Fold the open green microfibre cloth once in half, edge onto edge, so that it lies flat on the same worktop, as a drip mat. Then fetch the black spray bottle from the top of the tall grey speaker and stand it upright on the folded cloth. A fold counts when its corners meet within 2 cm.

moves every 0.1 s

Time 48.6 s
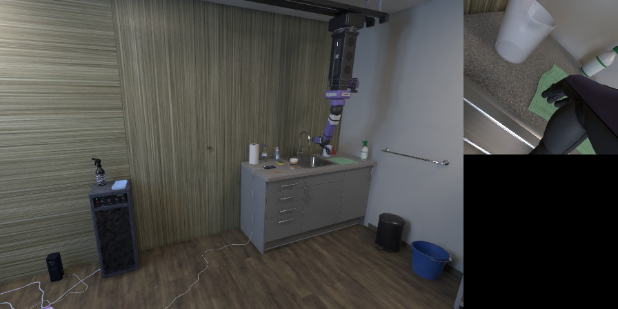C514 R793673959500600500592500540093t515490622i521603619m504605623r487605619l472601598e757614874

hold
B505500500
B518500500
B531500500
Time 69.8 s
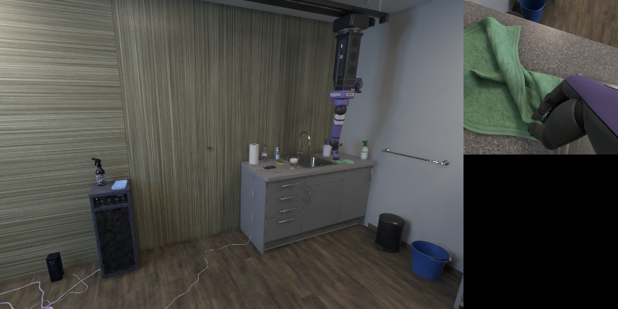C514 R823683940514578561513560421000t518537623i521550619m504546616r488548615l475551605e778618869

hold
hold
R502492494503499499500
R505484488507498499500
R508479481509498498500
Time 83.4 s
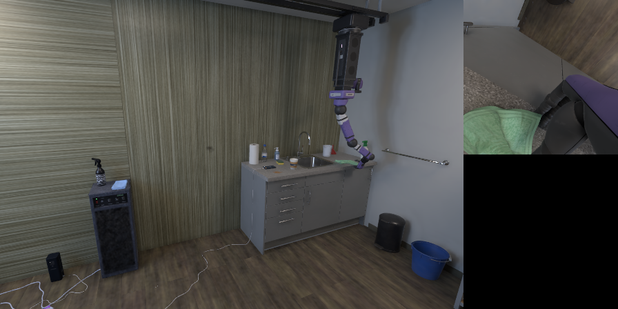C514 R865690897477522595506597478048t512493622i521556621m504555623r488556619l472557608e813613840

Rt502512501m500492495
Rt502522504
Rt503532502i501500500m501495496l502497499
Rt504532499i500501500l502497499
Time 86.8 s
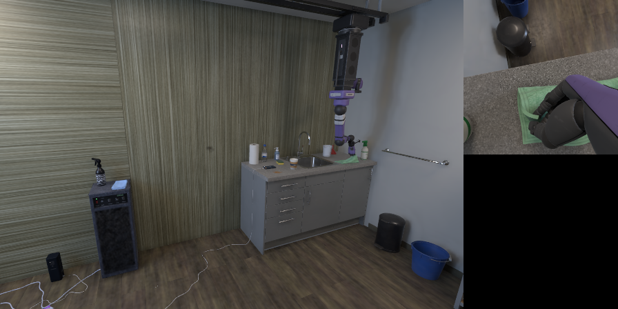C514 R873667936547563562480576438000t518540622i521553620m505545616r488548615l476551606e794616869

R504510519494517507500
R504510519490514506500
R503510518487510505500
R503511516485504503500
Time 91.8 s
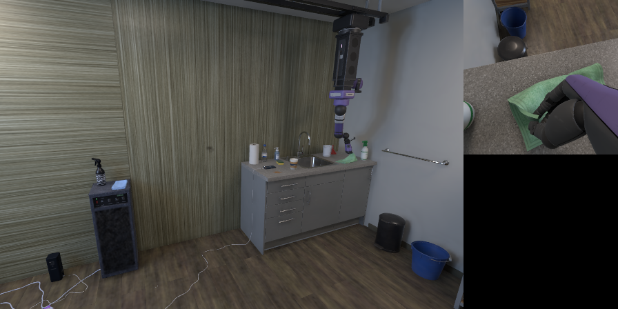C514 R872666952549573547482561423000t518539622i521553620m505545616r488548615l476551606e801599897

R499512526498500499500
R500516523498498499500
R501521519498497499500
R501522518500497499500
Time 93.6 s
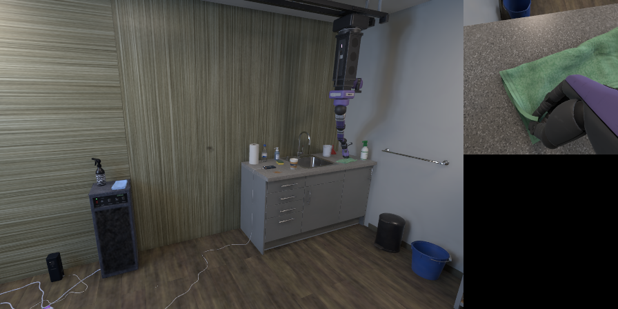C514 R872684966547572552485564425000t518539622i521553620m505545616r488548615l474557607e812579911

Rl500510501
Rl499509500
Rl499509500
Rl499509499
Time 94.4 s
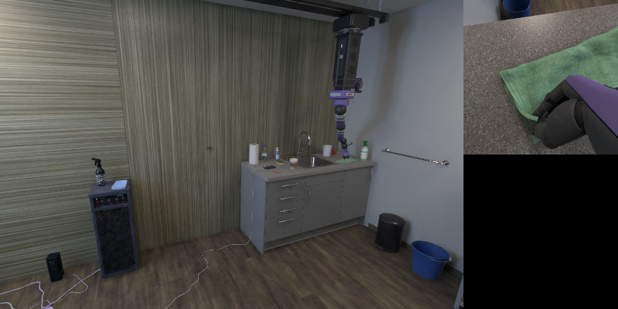C514 R872684966546572552484564425000t518539622i521553620m505545616r488548615l473574608e812579911

R500501500498496499500
R499501501498493498500
R499501502497490497500e492513494
R499501501497489497500
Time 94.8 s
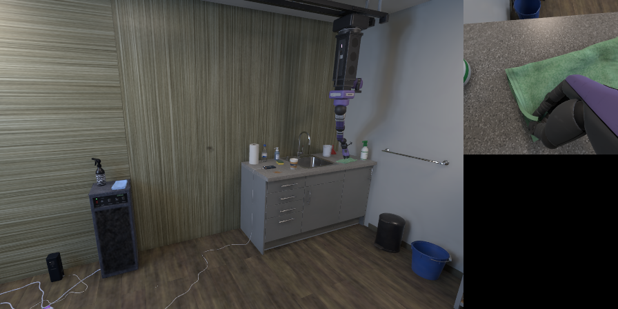C514 R872684967542572554494562422000t518539622i521553620m505545616r488548615l473574608e810582910

R497501500496489497500
R498500500496489497500
R499500502497490497500
R498501500498491498500l499502500
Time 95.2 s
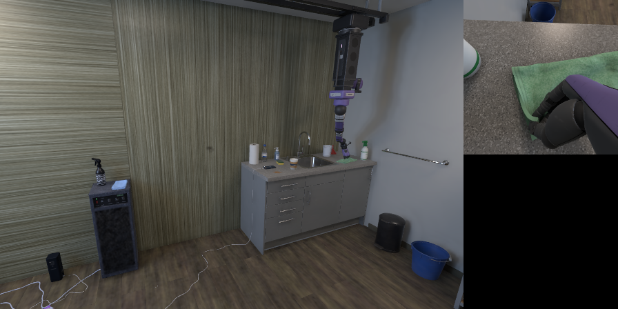C514 R871683967537574557508558419000t518539622i521553620m505545616r488548615l473574608e807587907

R498501502498492498500
R498502500498494498500
hold
hold
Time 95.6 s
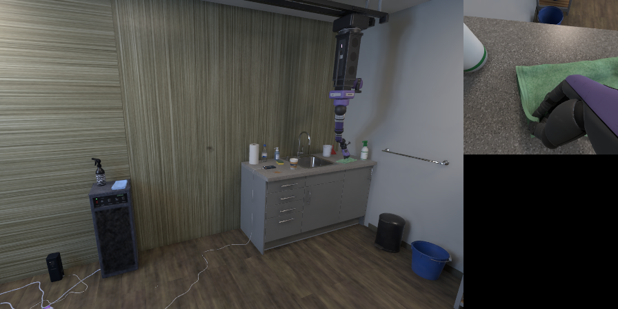C514 R871684968534574558515556419000t518539622i521553620m505545616r488548615l473573608e806589906

R500501500
hold
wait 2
Rt499492500
Rt498480501
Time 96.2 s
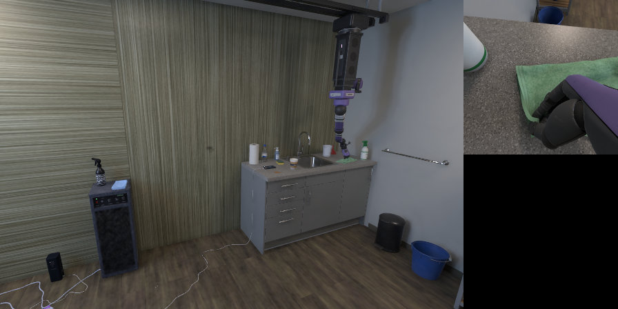C514 R871684968534574557515556419000t518538622i521552619m505545616r488548615l473574608e806588907

Rt496468502
Rt497474501
Rt498483500
Rt499490499
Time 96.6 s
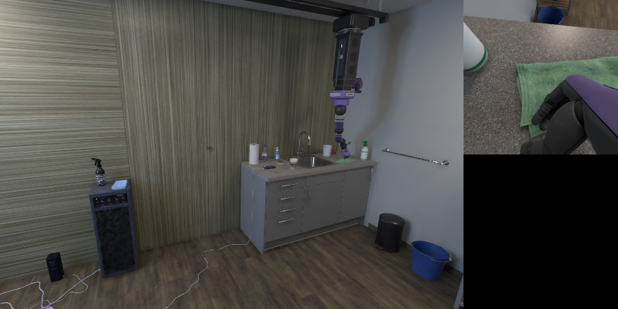C514 R871684968534574557515556419023t514507624i520545616m505545616r488548615l473574608e806588907

Rt499496499
Rt500500499
Rt500503499
hold
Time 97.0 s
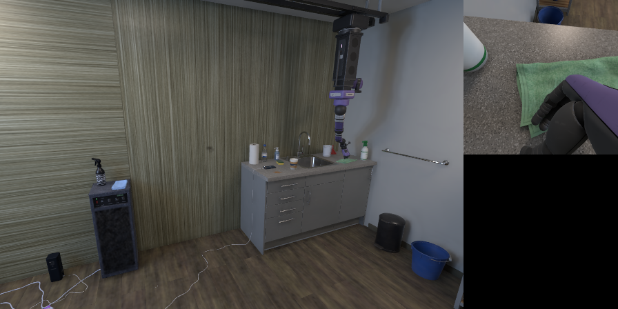C514 R871684968534574557515556419025t514505623i520545616m505545616r488548615l473574608e806588907

Rt500501499
hold
R500500500
R500494499
R499486499
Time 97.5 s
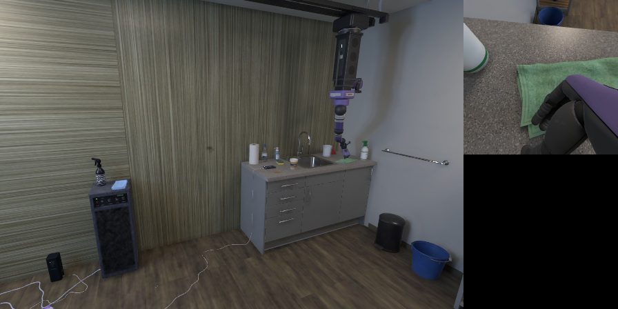C514 R871682968534574557515556419025t514506622i520545616m505545616r488548615l472576608e805590906

R495476497
R492468495
R486466489
R482468487
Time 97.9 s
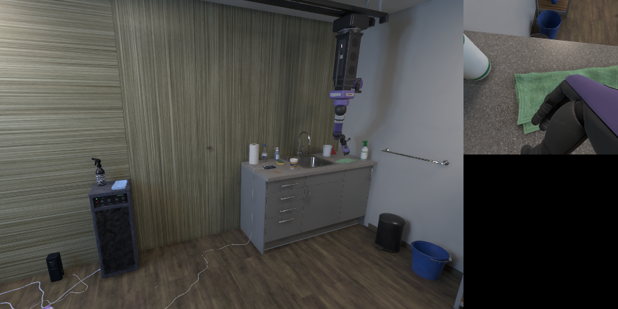C514 R867669964534574558515557419025t514506622i520545616m505545616r488548615l472576607e799598899

R483474488
R487482491500501500500
R493490495
R497497498
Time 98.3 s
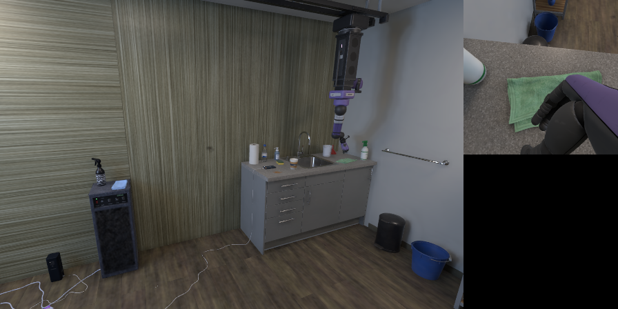C514 R862663961534574558514557419025t514506622i520545616m505545616r488548615l472576607e795601898

hold
hold
Ri500501500
Rt500494501i501514504m499505502r500501500
Rt501480500i502542505m499528507r499513504l500503499
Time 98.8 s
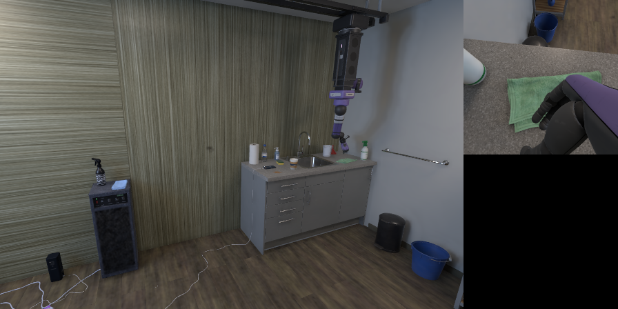C514 R862663961534574558514557419034t514502622i521553619m505548617r488549615l472576607e795601898

Rt501467492i501568493m499560502r498545504l498516496
Rt500467485i500568479m500573488r499564495l497533485
Rt499478485m500556481r500564483l495540475
Rt500489489r501539483l497531474
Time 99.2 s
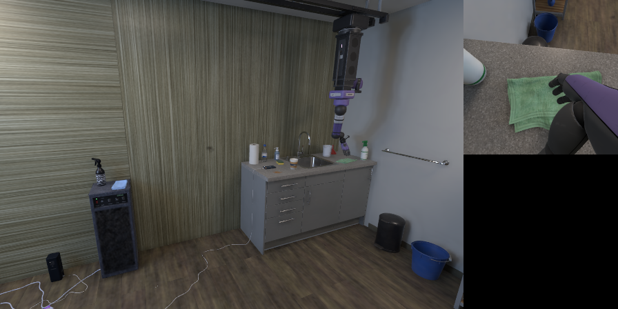C514 R862663961534574558514557419093t514466609i521627602m504625608r487619609l468614589e795601898

Ri500506495m500511492l499516482
Ri500502498r500509493
R500500500500499500500t501503502i500494505m500496504r500496504l503495506
R498500499500495499500t501509507i500486511m500488510r500488510l504491511
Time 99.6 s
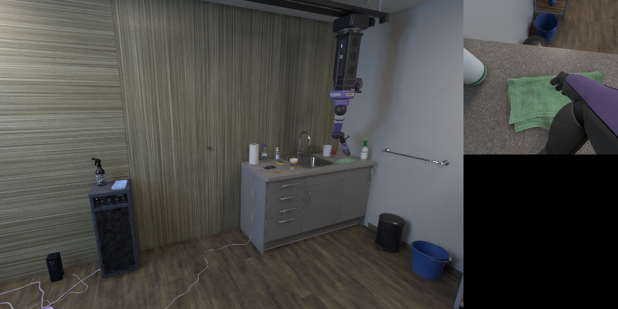C514 R862663961534574558515557419093t515465607i521627603m504629606r487627605l469621581e795601898

R496500498500491498500t500511509i500487511m500488510l503491511
R493502497500486498500t500512508i500495504m500493506r500493505l501497504
R492502498499483497500t500506504i500496503m500496504l501497503
R492502497498481497500
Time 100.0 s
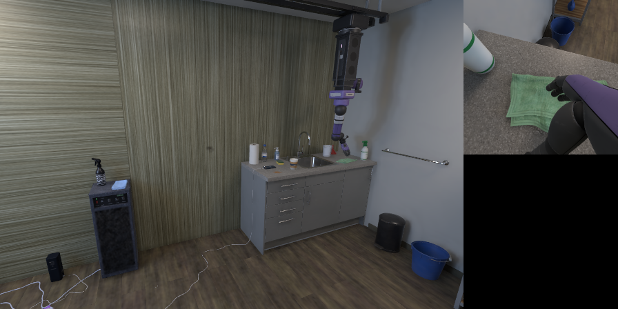C514 R859663960524574563534555423093t515477616i521617611m504618615r487618612l472614589e792606892

R492501498498481496500t500501500m500498501l500498502
R493501498498481496500t500501499
R493502498498481496500t500500501i500498501m500498500
R494501498497481496500t501500500i500500499m500499500
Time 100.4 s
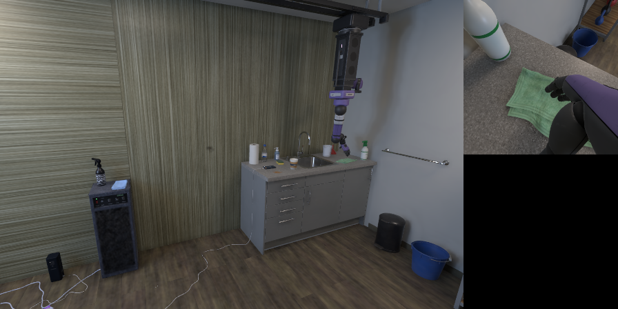C514 R855664959510575566556550434093t515478616i521614613m504616616r487617612l471612590e789611883

R493501498496481495500i500501500m500501500
R493501499496481495500m500501500
R493502499496482495500
R493501498496482495500
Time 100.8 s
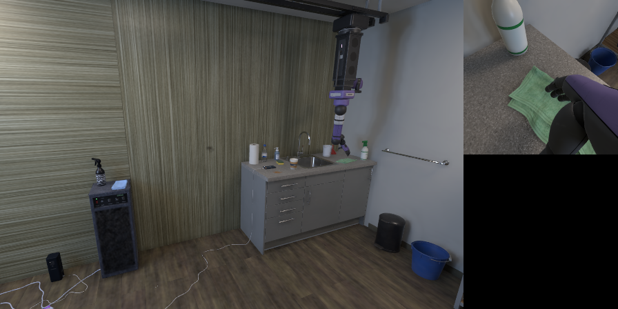C514 R852664959499579562576541449093t515478616i521616612m504617616r487617612l471612590e787614877

R493500499496481495500
R493501498496482495500
R493501499496482495500
R492501500496482494500
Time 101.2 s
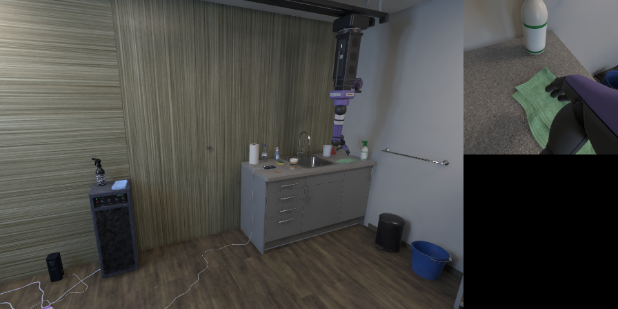C514 R849665958489583555589532469093t515478616i521616612m504617616r487617612l471612590e785616871

R493501499496482494500
R493501499496482494500
R493501499496482494500
R492501500495482494500
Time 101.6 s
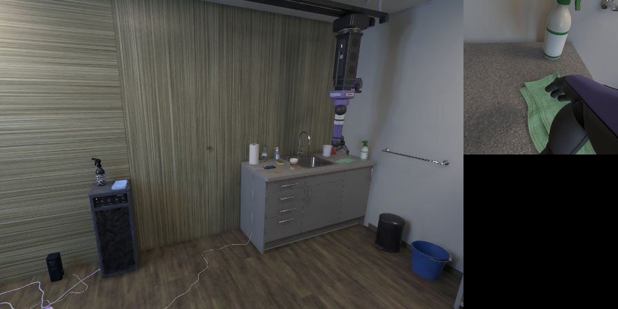C514 R845665957484587546597523492093t515478616i521616612m504617616r487617612l471612590e783618866

R492502499495482494500
R493502499496482494500
R493504498495482494500
R493503499495482494500
